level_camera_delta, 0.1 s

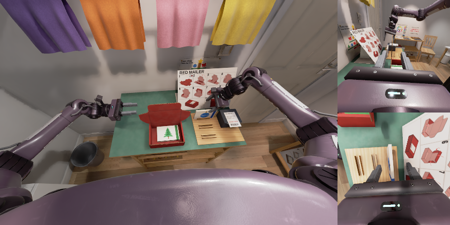R 260 571 438, -33 93 17, -9 -21 97, 70. L -181 486 351, 100 0 8, 8 0 -100, 40. Base. Head -5 56. Camera 1587, 0 83 56, 100 0 0

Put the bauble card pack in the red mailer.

R500504500498501500500 L500500500 B500500500
